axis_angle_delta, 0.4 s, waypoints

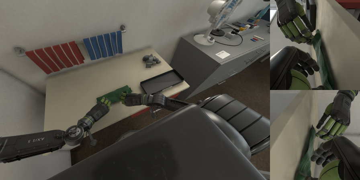R 358 -102 821, 79 10 -60, 1 98 17, 32, tips 15 23 124, 21 70 125, 4 71 126, -12 70 121, -28 72 109. L 375 49 821, 79 -11 -60, 1 98 -17, 31, tips 15 -24 124, 21 -70 125, 4 -70 125, -12 -70 121, -28 -72 109. Base. Head -26 57. Camera 83 -31 1349, 49 -23 -84, -44 -90 0

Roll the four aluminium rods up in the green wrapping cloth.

right position: -0.8 -0.3 0.2; rotation: -0.01 0.98 0.21 2.3; gripper: 3.1; thumb: 0.0 0.0 0.0; index: 0.0 0.0 0.0; middle: 0.0 0.0 0.0; ring: 0.0 0.0 0.0; little: 0.0 0.0 0.0
left position: -1.1 0.5 0.3; rotation: -0.01 1.00 0.01 2.3; gripper: 3.2; thumb: 0.0 0.0 0.0; index: 0.0 0.0 0.0; middle: 0.0 0.0 0.0; ring: 0.0 0.0 0.0; little: 0.0 0.0 0.0
base: 0.0 0.0 0.0
